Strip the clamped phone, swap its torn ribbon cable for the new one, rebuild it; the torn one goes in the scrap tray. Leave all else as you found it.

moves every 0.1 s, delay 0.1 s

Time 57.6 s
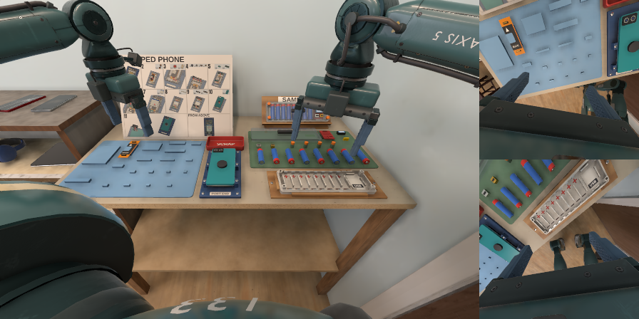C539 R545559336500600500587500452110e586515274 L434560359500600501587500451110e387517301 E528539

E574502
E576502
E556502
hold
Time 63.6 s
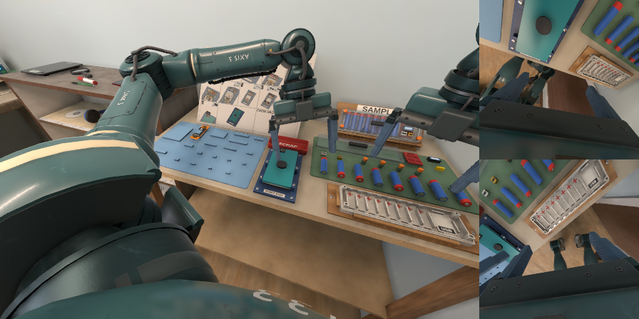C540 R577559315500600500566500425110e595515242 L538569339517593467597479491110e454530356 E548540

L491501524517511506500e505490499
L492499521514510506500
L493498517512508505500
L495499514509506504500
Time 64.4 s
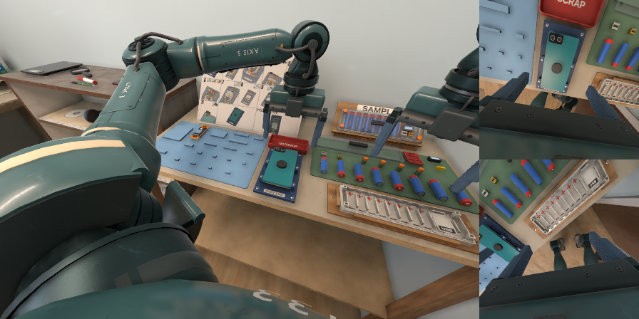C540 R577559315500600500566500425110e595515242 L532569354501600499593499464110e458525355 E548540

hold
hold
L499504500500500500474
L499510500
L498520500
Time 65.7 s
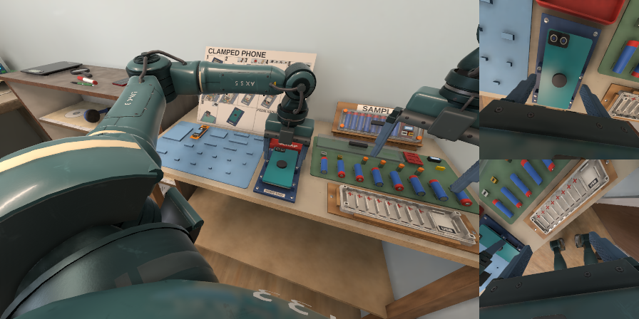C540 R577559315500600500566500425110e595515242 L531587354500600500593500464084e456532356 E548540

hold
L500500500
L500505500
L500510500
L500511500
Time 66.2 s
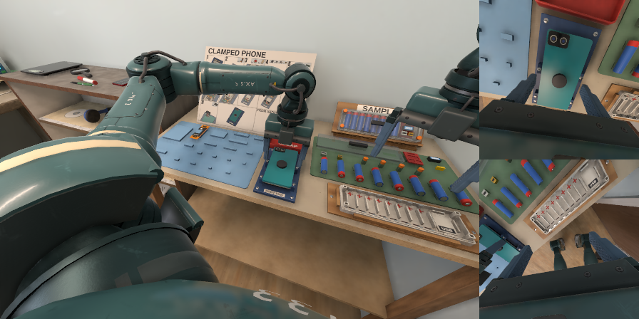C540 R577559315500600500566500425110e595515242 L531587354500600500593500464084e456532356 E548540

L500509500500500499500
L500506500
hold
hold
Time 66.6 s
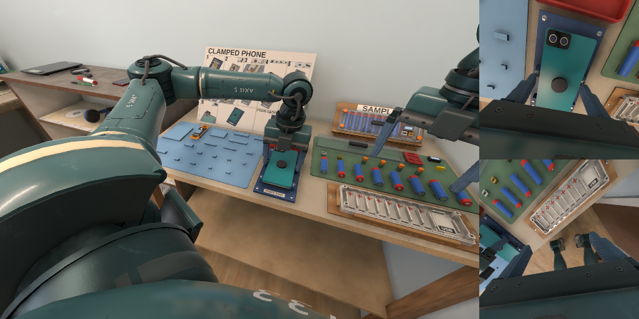C540 R577559315500600500566500425110e595515242 L531591354501600500593499464084e456534356 E548540

hold
L500500500500500500460
L500500500500500500460
L500500500500500500460
L499500500500500501490
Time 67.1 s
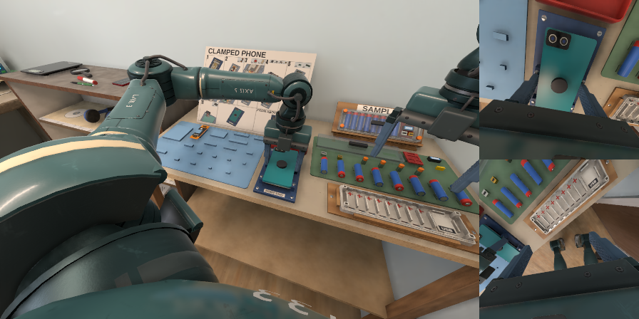C540 R577559315500600500566500425110e595515242 L531591354501600500593499464075e456534356 E548540

L500500500500500501490
L500500500500500500490
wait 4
L499495500
L499490500
L498484501e500492499
L496483502e497490498
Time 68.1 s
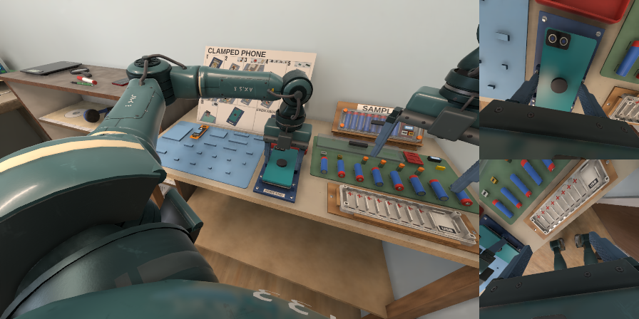C540 R577559315500600500566500425110e595515242 L531589354501600500593499464075e455533356 E548540

L487489508500498501500e489497498
L476493515500497501500e477502496
L464496521500496500500
L456499525500495500500
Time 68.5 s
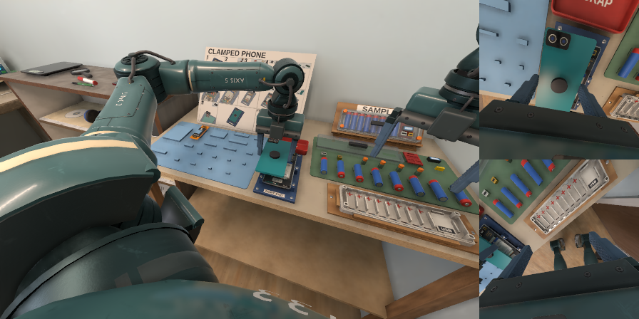C540 R577559315500600500566500425110e595515242 L524585359500600500594500467075e451531355 E548540

L453499528500495500500
L452499529500495500500
L452500529500495500500
L451500529500495501500
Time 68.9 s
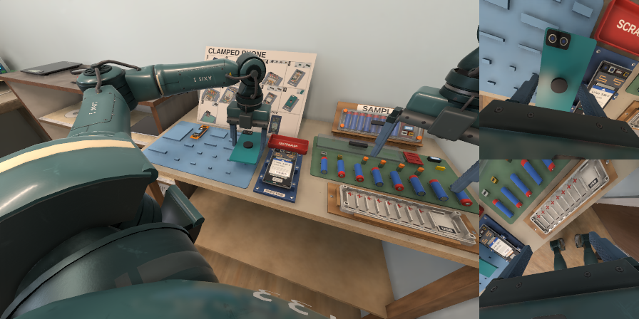C540 R577559315500600500566500425110e595515242 L505584370501600500596499474075e434535350 E548540

L452500529500495501500
L452500529500495501500
L452500529501495500500
L452500529501495500500
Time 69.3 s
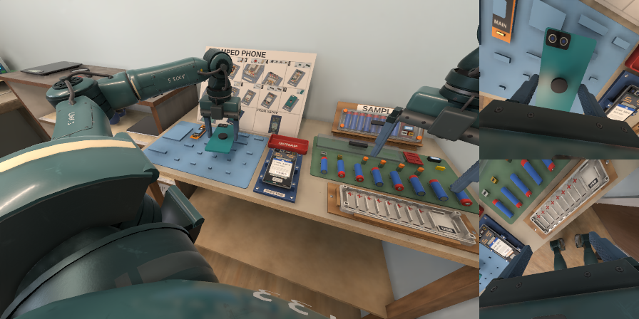C540 R577559315500600500566500425110e595515242 L487584381501600500598499480075e422539344 E548540

L452500529500494500500
L452500529500494501500
L452500529501495501500
L452500528501495501500
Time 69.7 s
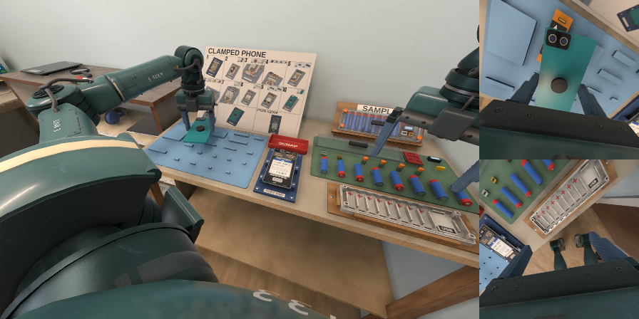C540 R577559315500600500566500425110e595515242 L465584395501600500599499489075e416541339 E548540

L452501528500495501500
L455503527500495500500
L463512523501496500500
L473521516501497501500
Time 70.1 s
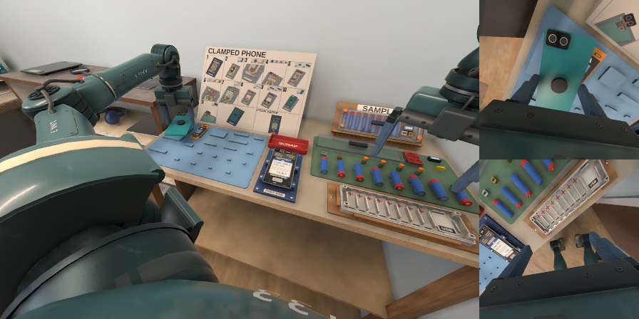C540 R577559315500600500566500425110e595515242 L448585405501600500600499495075e415542338 E548540

L485523509
L494520504
L499515501
L500510500
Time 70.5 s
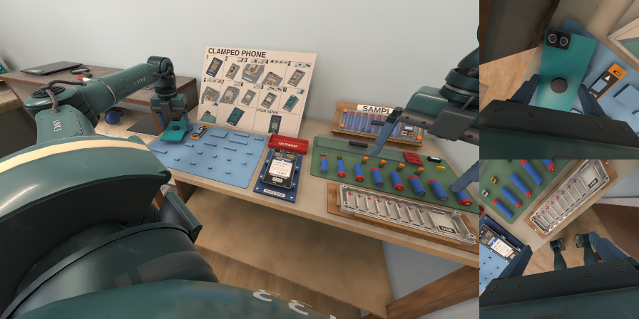C540 R577559315500600500566500425110e595515242 L440593410500600500600500497075e415542339 E548540

L501505500
hold
hold
L500501500500500500510
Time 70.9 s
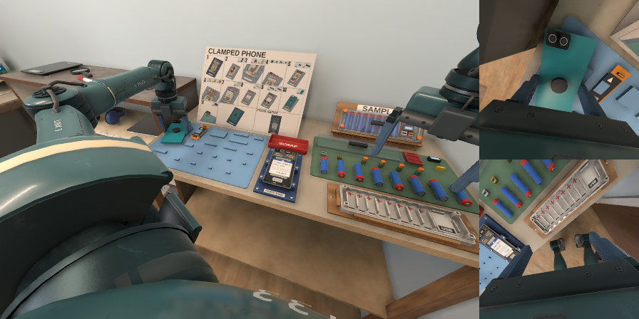C540 R577559315500600500566500425110e595515242 L440596410501600501600499497075e415542339 E548540

L500500500500500500509
hold
hold
hold
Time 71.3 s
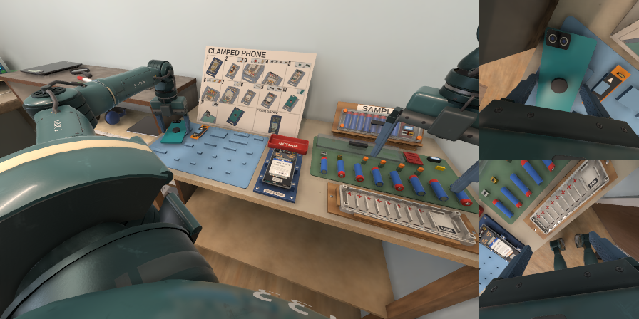C540 R577559315500600500566500425110e595515242 L440596410501600501600499497084e415542339 E548540

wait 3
L501494500
L502488499
L509480496500501500500
L518477492500502500500
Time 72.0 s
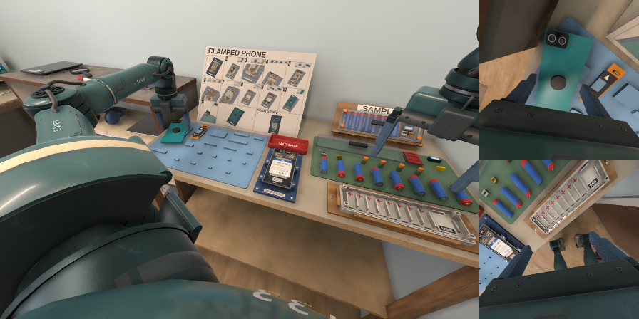C540 R577559315500600500566500425110e595515242 L441592409501600501600499497084e415542339 E548540

L532480486500503500500
L542488481500504500500
L548495479500505500500
L550499478499505500500
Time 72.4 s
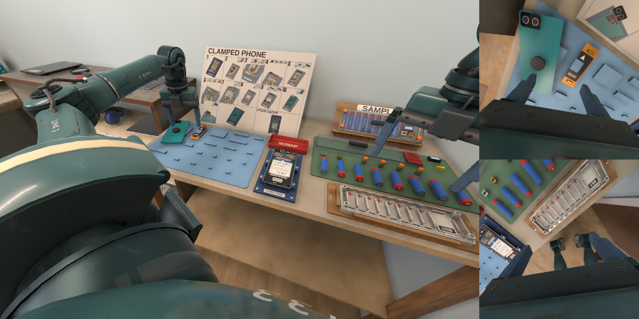C540 R577559315500600500566500425110e595515242 L455585403500600501600500492084e415541339 E548540

L550500478499505500500
L550500478499505500500
L549500478500505499500
L550500477500505499500
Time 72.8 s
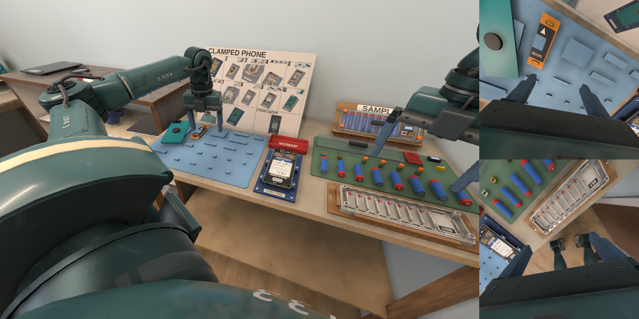C540 R577559315500600500566500425110e595515242 L475585394500600500599500485084e420540342 E548540

L550500478500505499500
L550500478499505500500e525494514
L549501478499505500500e527494514
L549500478500505500500e530492514
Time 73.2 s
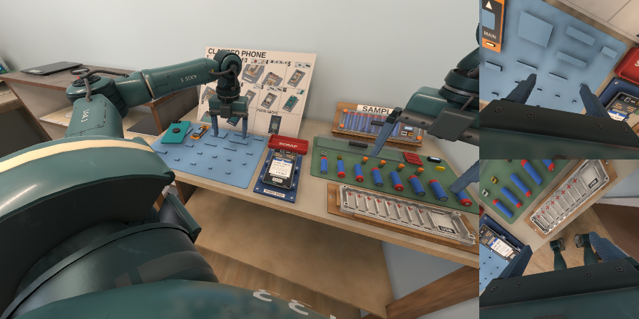C540 R577559315500600500566500425110e595515242 L493585385500600500598500479084e428540348 E548540

L549500478500505500500e531494513
L550499478500505499500e535496513
L550500478500505499500e538498512
L548501478500505500500e540496510
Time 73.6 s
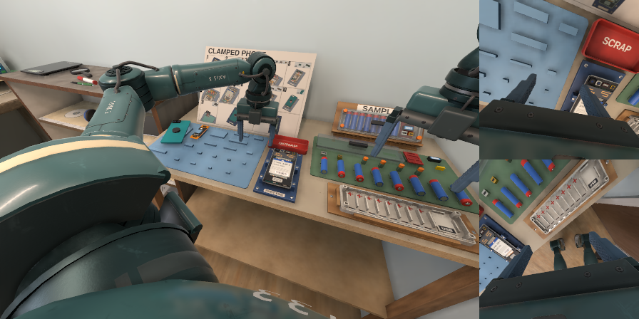C540 R577559315500600500566500425110e595515242 L516585375501600500596500471084e442537353 E548540

L543501480500505500500
L537502483500504500500
L526504489500503499500
L515506494
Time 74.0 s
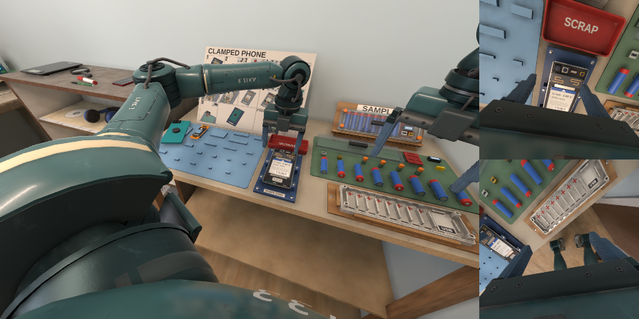C540 R577559315500600500566500425110e595515242 L531586367500600500594500466084e457536357 E548540

L505505498
hold
L500500500
hold
L500501500499500500492
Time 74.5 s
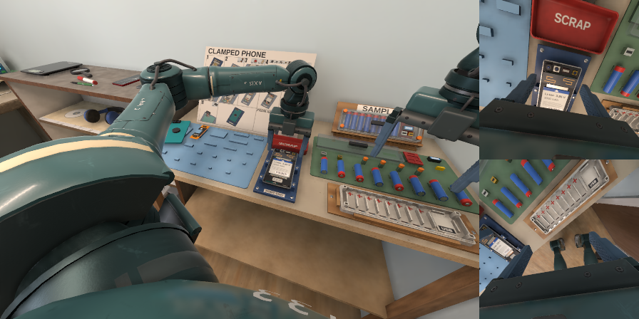C540 R577559315500600500566500425110e595515242 L535587366501600500594499465084e461536357 E548540

L500504500
L500508500
L500509500
L500509500
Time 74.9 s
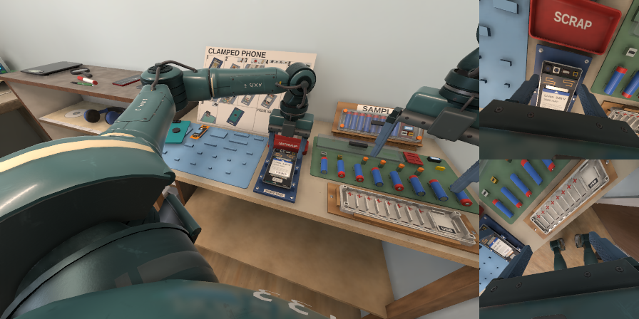C540 R577559315500600500566500425110e595515242 L535590366501600499594499465076e461537357 E548540

hold
hold
hold
L500500500500500501460
L500500500500500501460
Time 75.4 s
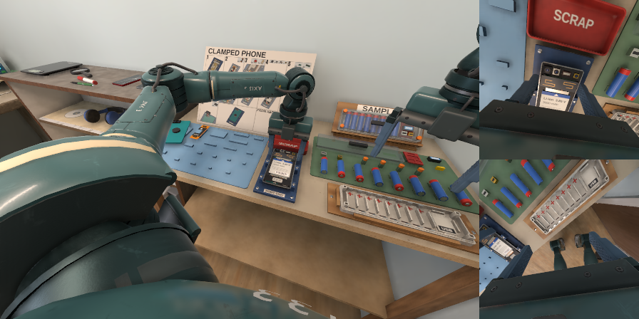C540 R577559315500600500566500425110e595515242 L535591366501600499594499465076e461538357 E548540

L500500500500500500460
L500500500500500500460
L500500500500500500490
L500500500500500499490
L500500500500500500490
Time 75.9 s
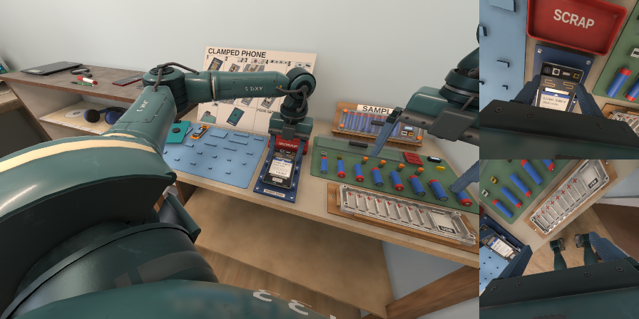C540 R577559315500600500566500425110e595515242 L535591366500600500594500465068e461538357 E548540

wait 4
L500495500
L499490501
L496485503
L490488507
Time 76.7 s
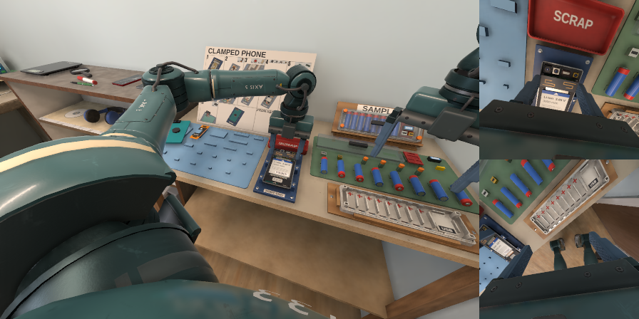C540 R577559315500600500566500425110e595515242 L535589366500600499593500465068e461537357 E548540

L478491515
L466494522
L457498528
L454502530501500500500
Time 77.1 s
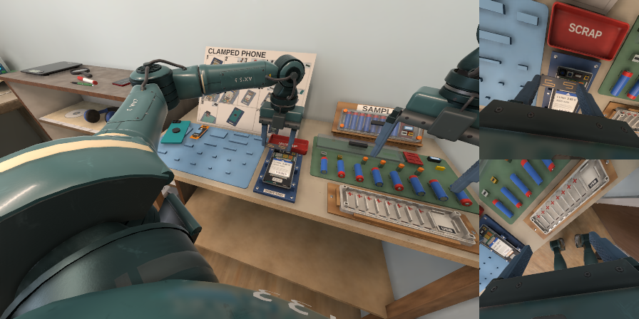C540 R577559315500600500566500425110e595515242 L527585372500600499594500465068e454536356 E548540

L461512526
L471522519
L483526511
L492522505500499500500
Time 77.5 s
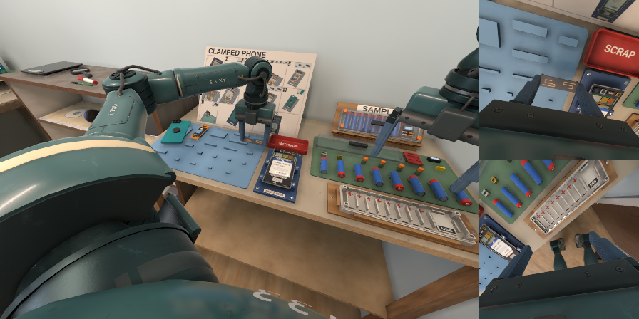C540 R577559315500600500566500425110e595515242 L511590382500600500594500465068e442539354 E548540

L498516501
L500511500e500499499
hold
L501502500
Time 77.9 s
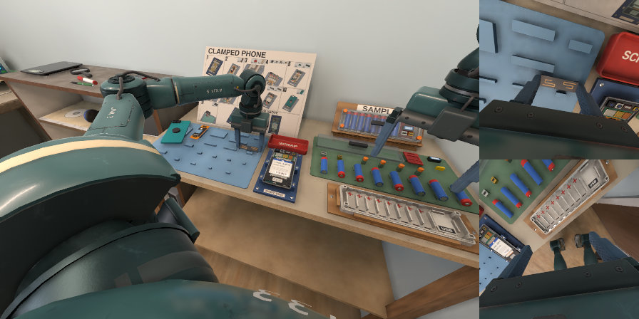C540 R577559315500600500566500425110e595515242 L509597383500600500594500465068e440541353 E548540

hold
hold
L501501500500500500510
L501500500500500500508
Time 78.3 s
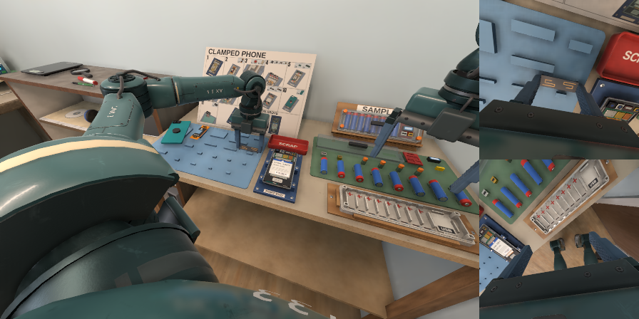C540 R577559315500600500566500425110e595515242 L509597384500600500594500465069e441540353 E548540

hold
hold
hold
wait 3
L500495500
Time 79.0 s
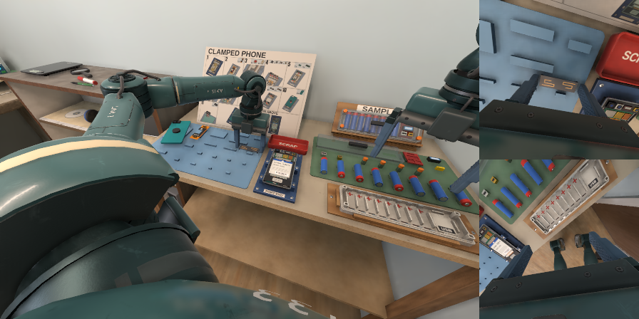C540 R577559315500600500566500425110e595515242 L509597384500600500594500465076e441540353 E548540

L500488499
L502479493
L506474485
L511477471
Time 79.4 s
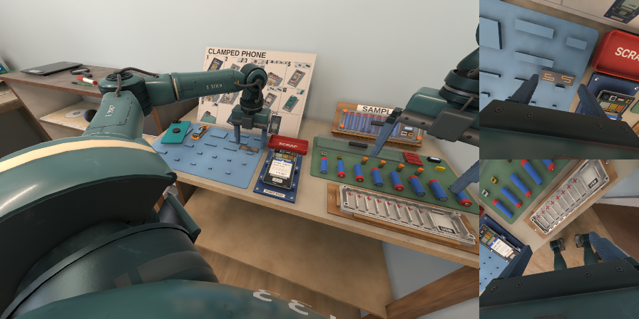C540 R577559315500600500566500425110e595515242 L510591382500600500594500465076e441539353 E548540

L516484459
L518492452
L519497451
L519500450499501500500e514496504
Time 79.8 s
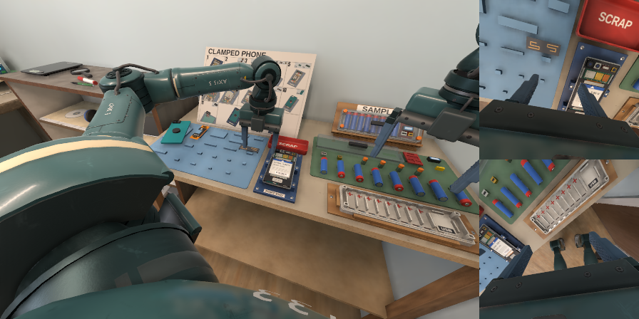C540 R577559315500600500566500425110e595515242 L516586365500600501594500465076e442538353 E548540

L519500450e515493504
L518501455
L515503462
L510505474
